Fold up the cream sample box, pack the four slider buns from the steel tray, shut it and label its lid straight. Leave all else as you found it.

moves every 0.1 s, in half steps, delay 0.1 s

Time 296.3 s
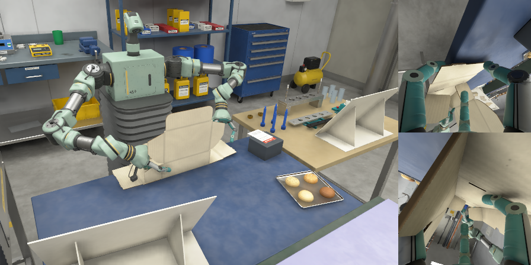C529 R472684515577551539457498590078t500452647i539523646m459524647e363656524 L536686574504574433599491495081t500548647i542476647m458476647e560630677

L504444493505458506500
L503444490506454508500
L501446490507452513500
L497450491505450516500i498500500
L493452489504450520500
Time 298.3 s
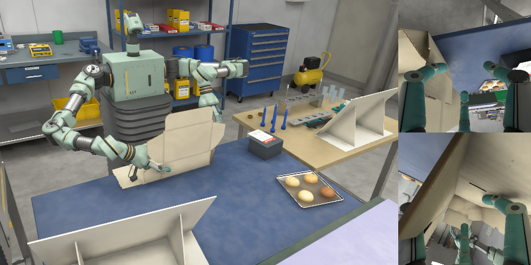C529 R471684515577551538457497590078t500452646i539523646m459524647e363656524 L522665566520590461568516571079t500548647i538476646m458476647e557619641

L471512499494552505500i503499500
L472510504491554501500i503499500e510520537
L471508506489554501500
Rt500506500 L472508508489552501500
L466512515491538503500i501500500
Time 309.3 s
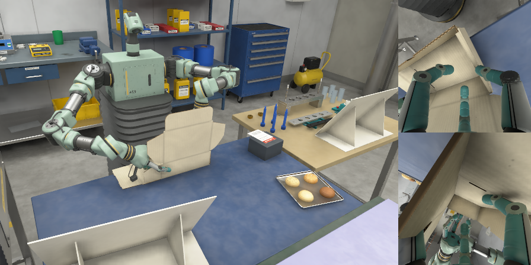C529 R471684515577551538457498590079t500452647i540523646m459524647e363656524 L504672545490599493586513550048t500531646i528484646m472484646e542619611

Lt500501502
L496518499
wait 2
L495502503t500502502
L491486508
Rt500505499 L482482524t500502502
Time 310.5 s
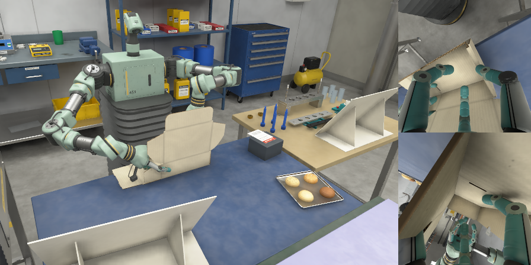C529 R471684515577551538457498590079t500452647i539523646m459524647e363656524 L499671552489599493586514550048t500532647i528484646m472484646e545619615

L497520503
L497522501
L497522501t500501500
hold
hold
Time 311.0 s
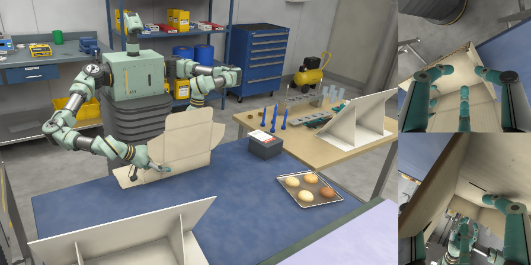C529 R471684515577551538457498590079t500452646i540523646m459524647e363656524 L499672553490599493586513550047t500530645i528484646m472484646e545620615

Lt500503502
hold
Rt500505500 Lt500504503
hold
L496512499501502504500t500515503i507495500m492496500
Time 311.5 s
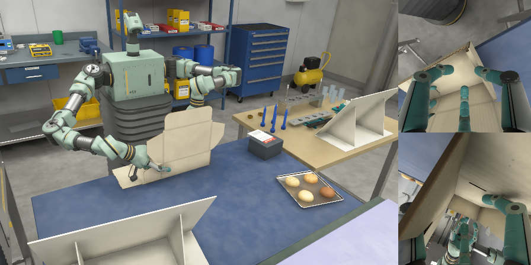C529 R471684515577551538457498590078t500452647i540523646m459524647e363656524 L499672553490599493586512550047t500530645i528484646m472484646e544620614

L496496499501508503500t500525502i514492500m486492500
L495486494500522500500t500528501
L494478486499544497500
Rt500503500 L491476481498566493500t500500499
L489484474499582489500t500492500
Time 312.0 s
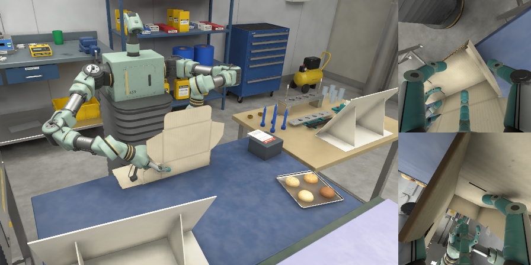C529 R471684515577551538457498590078t500453647i540523646m459524647e363656524 L498670551490599495594511532085t500557647i541476646m459476646e543617612

Rt500502500 L488492471500592487500
L487498469500598485500
L489504469500596485500
L489510474500588487500
Rt500502499 L494522479501568490500
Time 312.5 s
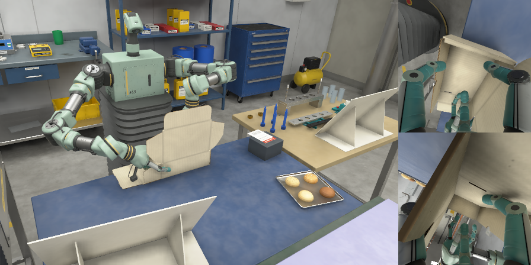C529 R471684515577550538457498590078t500453647i540523646m459524647e363656524 L496670545497600500595502469080t500549647i542476646m459476646e535610605

L495540488500546494500
Rt500501499 L498560493
L499580497
L500588500500504500500
L500582500
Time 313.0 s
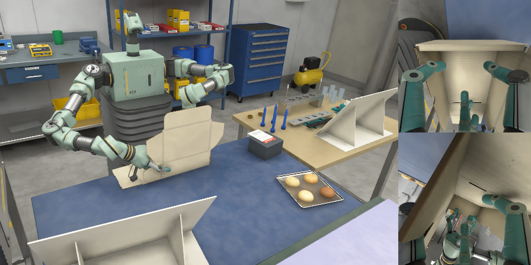C529 R471684515577551539456498590078t500452646i540523646m459524647e363656524 L496682544500600500587500451080t500549647i542476646m459476646e534616602

Rt500502500 L500570500
L500554500
Rt500501501 L499540502
hold
L499516502
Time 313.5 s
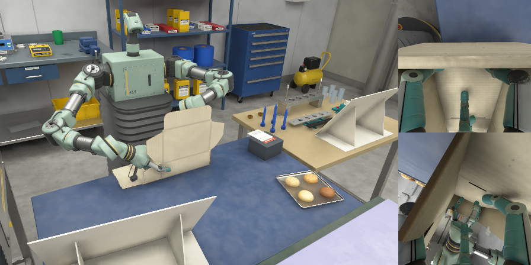C529 R471684515577551538456498590079t500452647i540522646m459524647e363656524 L496692544500600500587500450080t500549647i542477646m459476646e534622602

hold
Lt500499500m499499501
Li499499501
R497532503
R499514497 Li499499502
R497492489i546511490 Lt500498500
R472472475t500502499 Lm498499502
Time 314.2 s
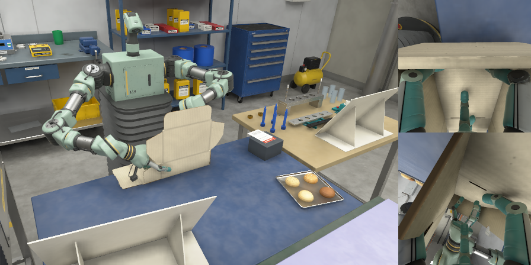C529 R472683516577550539456498590080t500452647i542522646m459524647e364656524 L496692544500600500587500450080t500549647i542476646m459476646e534623602

R441456461 Li499499502
R411446449t500499500i532507491
R397440447i520505494
R400442456499504504500t500501500i507507498m503498500 Lt500501500
R413446471501512511500t500514498i466493509m518490497
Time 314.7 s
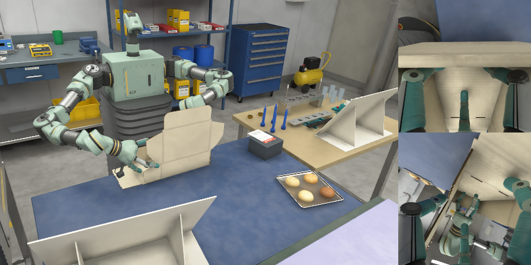C529 R457672506577551538457498590106t500453647i582533639m459524647e353649524 L496692543499600501587501450079t500547647i543477647m460477647e534622602

R429460499502526528500t500525494i445482506m531482490 L501516504i497498501m496498501
R442474524504542547500t500528492i441476499m534481486 Lm495498501
R455486543504554560500t500487502i499504500m485509503
R465494552505560564500i512509501 Li497498501m495498501
R470498556505560564500t500478505i510506502m474515508 Li496498501m494498501
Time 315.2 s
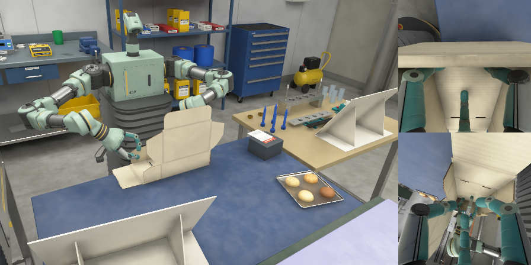C529 R445668510566572520485487598065t500461646i542524647m471517646e342637526 L496692543499600501587501450079t500548647i542476647m460477647e534622602

R474500557504562566500t500498501i494497499m493504501
R475502559506564569500t500497500i497498500m495502500
R475504559506566569500
R481514555503560564500i503502500 Li497498500
R488528551504550556500 Lm494498500
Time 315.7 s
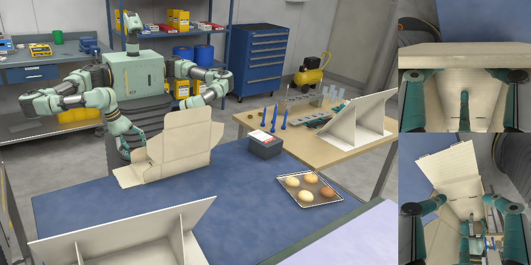C529 R438670521531595501533488593079t500452647i541523647m459523647e351625522 L496692544499600501587501450080t500548647i542476647m459476647e534622602

R506552540503534539500
R521572526501520523500m500501500
R534578498 Lm494498501
R542568471 Li497498501
R553544452
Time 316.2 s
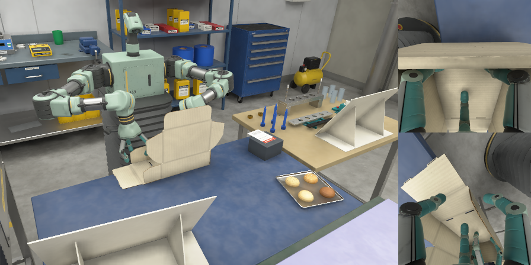C529 R442683524514599499549494587080t500452647i542524647m459524647e364627519 L496692544500600500586501450080t500548647i542476646m459476646e534622602

R560520443
R572502451
R581490462
R586488485 Lt500501500
R588486506i497500500 Li496498501
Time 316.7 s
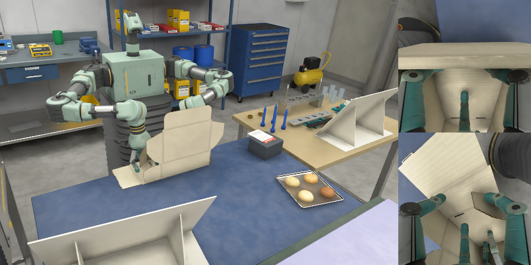C529 R456685515514599499549494587082t500452647i544524647m459524647e378628518 L496692544500600500586501450080t500548647i542476646m459476646e534622602

R580488533i496500500 Lm493498501
R567490548
R524494522 Lm493498502
R477496480500502500500i497501500
R433492446500504500500 Li497499501
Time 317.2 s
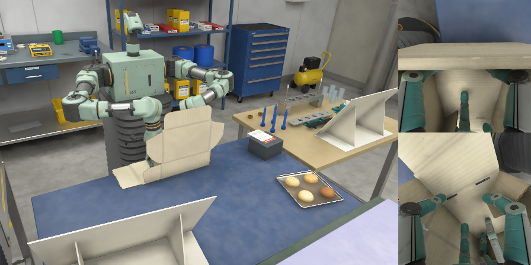C529 R466683519514599499549494587079t500452647i540523647m459524647e387627519 L496692544499600500586501450081t500548647i541475646m458476647e534622602

R406488433502510501500i500501499
R392486437508526502500
R388490444513544506500i502500500 Lm494498501
R397496449517558507500 Li497499501
R414500448517558507500
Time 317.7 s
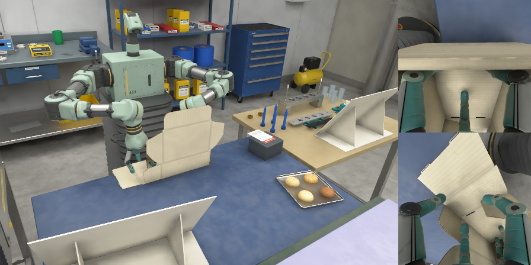C529 R446681506512599502565491575080t500452647i541524646m459524647e370626518 L496692544499600500587501450080t500548647i541476646m459476647e534622602

R453502437515542505500i501500500
R495502427511522497500
R533504447510502487500
R553508479512490476500 Li497499501
R541508523509488478500
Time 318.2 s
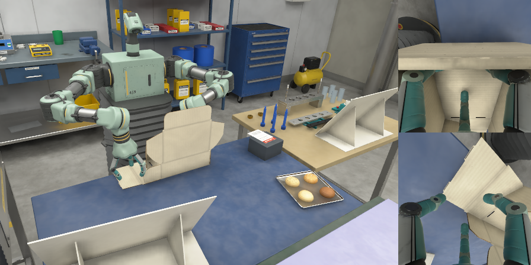C529 R444682496516598509576482563080t500452647i542524647m459524647e370628518 L496692544499600500587501450080t500548647i542476647m459476647e534622602

R519508554
R506502575499502502500
R505502585495514515500 Lm493498500
R522498584493522523500
R542498580490528524500
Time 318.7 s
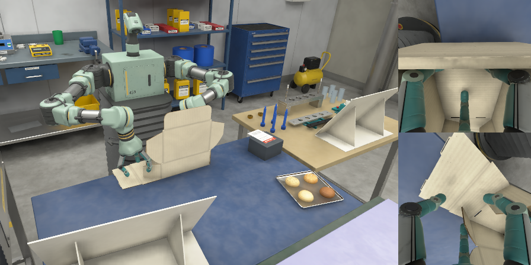C529 R447683509516598509578482561080t500452647i542524647m458523647e369630519 L496692544499600501587501450080t500548647i542476647m459476646e534622602

R561496572491524522500
R573496562492518520500 Lt500499500
R581496557492512518500m501503500
R577496549491506516500
R531494520496502507500i500503500
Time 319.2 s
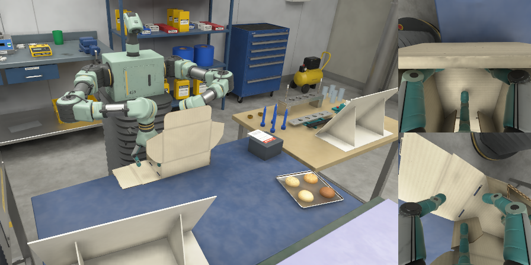C529 R460683521503600502586497551079t500452647i541523646m460524647e388627519 L496692544499600501587501450081t500548647i542476647m458476646e534622602

R471494485501500498500i501502500
R420494454505498491500i501502500m499501499 Lm494498501
R396496443504496487500i502501500m498501499
R399498456490482478500 Li498500501
R410500480472466470500i501500500m499499500
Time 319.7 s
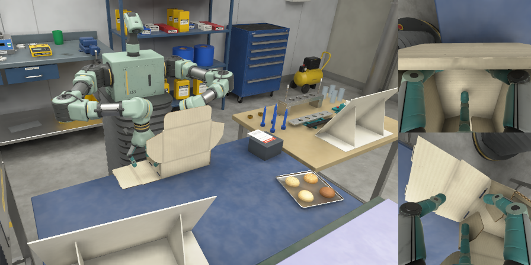C529 R449682514508600502584492553081t500452647i542525646m459526646e374627518 L496692544499600501587501450080t500548647i541476647m458476646e534622602

R422500501456452465500i500499500 Lm495498502
R426500510449446463500 Li498499501
R429498513447446461500
R426500515445446460500e334526561
R426500515445444460500 Lm495498501
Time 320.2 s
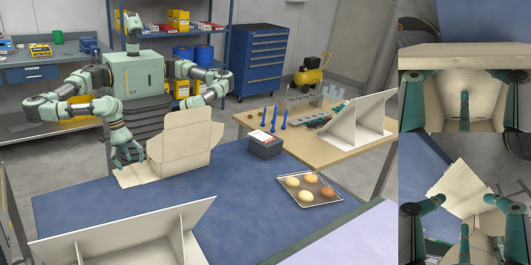C529 R434683514537590477559496581080t500452647i542524646m459524646e343633525 L496692544499600500587501450080t500548647i542476647m458476647e534622602

R431500514447446461500
R448498513461460471500 Li498499501
hold
R490498505490490493500 L499516502
hold
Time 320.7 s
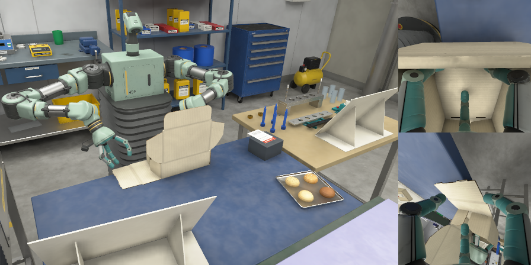C529 R425682516559575469537509592080t500452647i542524646m459524646e321635537 L496692544499600500587501450080t500548647i542476647m458476647e534622602

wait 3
Li497499500m494497500
hold
R503498499
Lt500501500
R503498499
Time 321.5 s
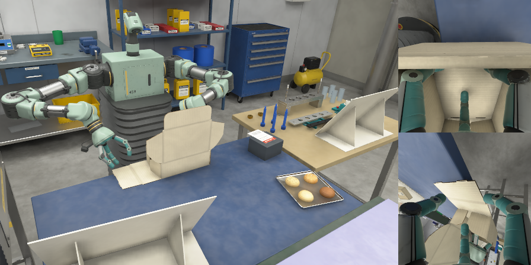C529 R425683516559574469537509592080t500452647i542524646m459524646e321635538 L496692543499600500587501450080t500547646i542476646m459476646e534622602

Li496499501
hold
hold
R499524497 Lm494497501
R496544492
R502548482
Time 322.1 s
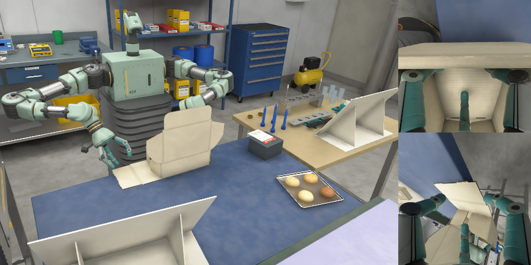C529 R425686515559574469537509592080t500452647i542524646m459524646e321636538 L496692543499600500587501450080t500548646i542476646m458476646e534622602

R511530472 Lm494497502
R517510466500502500500 Li496499502
R518494468500504500500
R511478478500508500500
R502466488500514500500
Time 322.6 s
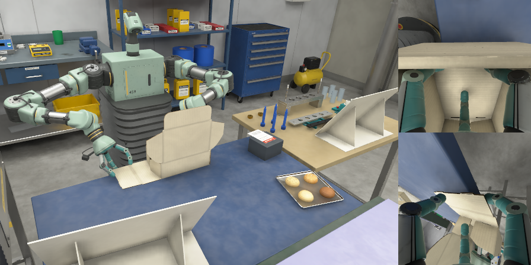C529 R427689509559574468539509592080t500452647i542524646m459524646e323638536 L496691543499600501587501450080t500548646i542476647m458476647e534622602

R498454493502524501500 Li496499501
R500446492501534503500e527480479
R504442493505542504500
R507438492507546504500
R514434496509548505500 Li495498500
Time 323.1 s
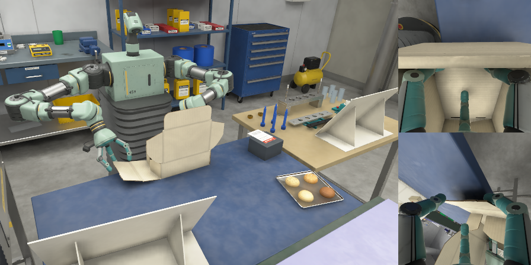C529 R427679507549576458558508581081t500452647i543524646m459524646e328635532 L496691543499600501587501450080t500548646i542476647m458476647e534622602

R519430500510550503500i498500500 Lm494497500
R526428504511550504500
R531430508512548502500i497500500 Li496499500
R540434514515538500500i496500500
R548438521515526498500 Li497499501
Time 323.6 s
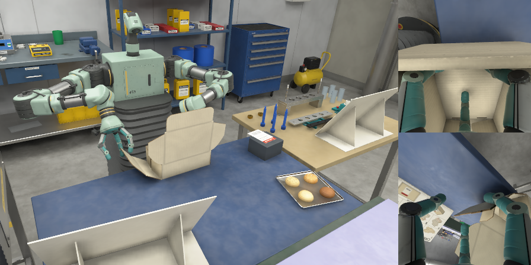C529 R431666507533580450581503559081t500452647i543524646m459524646e344627524 L496692543499600500587501450081t500548646i540475646m456476646e534622602

R555444525516516495500 Li498500501
R560450529519510493500i496500500 Lm497496501
R568460532521506494500i496501500 Li499500501m498496501
R571472533525502495500e574482485
R576484532528498498500 Li499501501m499496501
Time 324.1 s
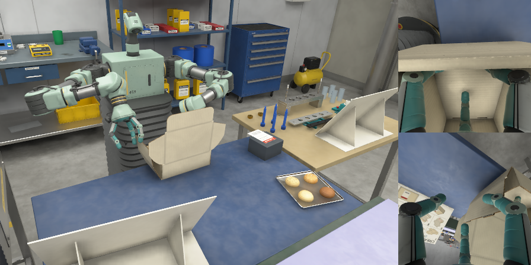C529 R443657513532585459585493552079t500452647i540523646m459524646e358622520 L496692543499600500587501450081t500548646i540475646m456477646e534622602

R576494532530494497500 Lt500499500i500501501
R573506533534494498500
R571518533536494499500i500501501 Lm500496501
R564530528539494502500i501501501 Li500501501
R559538525542492505500 Lm500495502
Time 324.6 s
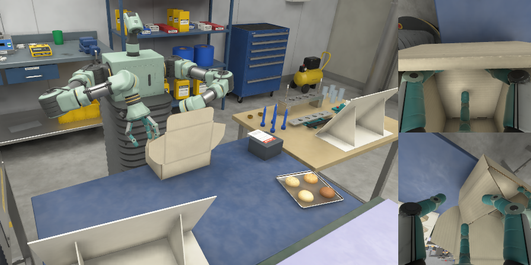C529 R458659519534592481583480552078t500452647i539522647m459524646e372624518 L496692543499600500587501450080t500548646i541475646m457477646e534622602

R550548520544492507500i502503500 Li500501502
R545556518543494511500i503505500
R538564514533496515500 Li500502501m500495501
R529572513523498522500i504506500 Lt500501500
R518574508509498526500
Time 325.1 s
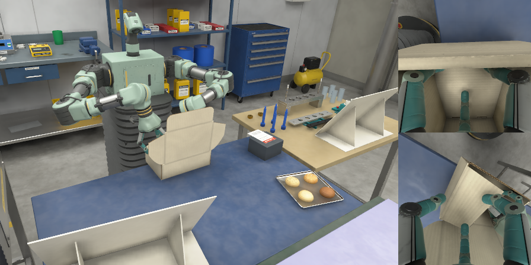C529 R465669523527596506583473550079t500452647i540523647m459524646e381630518 L496691543499600500587501451080t500548646i541475647m458476647e534622602

R509574505497500530500i503504500 Li501502501
R508564502487500536500i503502500
R509550505482500538500 Lm501495500
R509532505485500529500i500498500
R505514504490500518500i499497500m500499501
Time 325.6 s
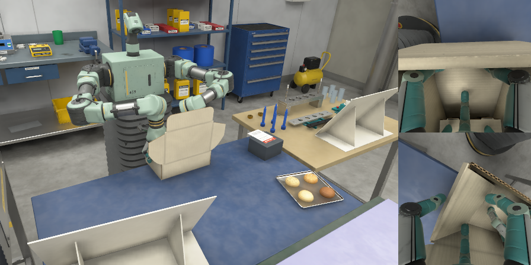C529 R468683524503600502586496551083t500452647i543527647m459525646e396629520 L496692543499600500587501451081t500548646i541476647m458476647e534622602

hold
Rm500498501 Li502503501
R498500499i499499500
Lm502496501
R498502499t500508500i493496500m507495500
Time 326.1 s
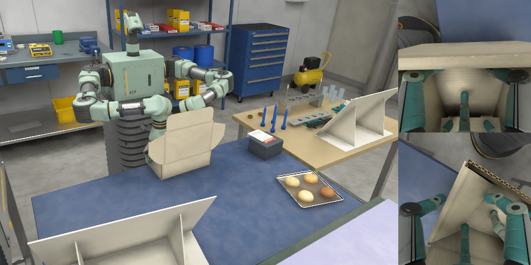C529 R468683524500600500586500551081t500452647i542524647m458525647e398629521 L496692543499600501587501451081t500548646i541476647m458475646e534622601

R496508499t500512500i490494500m510493500 Li502502501
R494512498t500512500i490494500
R492514498t500498500i490494500m510493500 Li503502501
R492516498i489494500m511492499
R492516498i489494500m511492499
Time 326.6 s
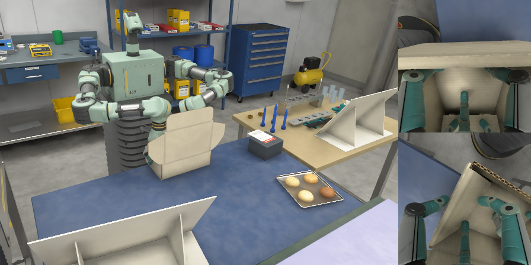C529 R467685523500600500586500551062t500457647i531518647m468520647e397629521 L496692543499600500587501451080t500548646i541476646m458476647e534622601

R492516498i489493500m511492500
R492514498i489493500m511493500
R492512498i489493500m511493500
R493508496t500502500i497498499m507495499 Lm502497500
R493504496t500515497i487491492m513491492
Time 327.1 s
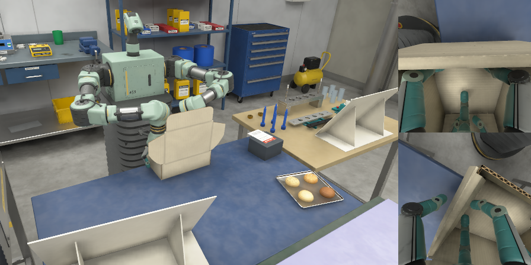C529 R465688522500600500586500550041t500454647i516510648m483511648e395632520 L496692543499600500587501451081t500548646i541476646m458475647e534622601

R493502496t500527493i476485482m524485483 Li503503501
R492502498t500532489i469481475m530481475
R490502497i476484481m523485482
R489502496t500522491i477484482m521485483
R490502497t500521492m521486484 Lt500499500
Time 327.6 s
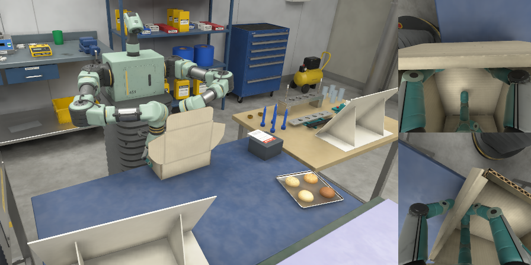C529 R464689522500600500586500551011t500472644i505504641m495504640e394632520 L496692543499600500587501451081t500548646i541476646m458475646e534622601

R492502498i477487482m522487484
R492504498t500519492i476487482m523488483
R492504498m524488483 Lm502498501
Rt500518492i475488481m524489482
Rt500517492i474488480m525489482
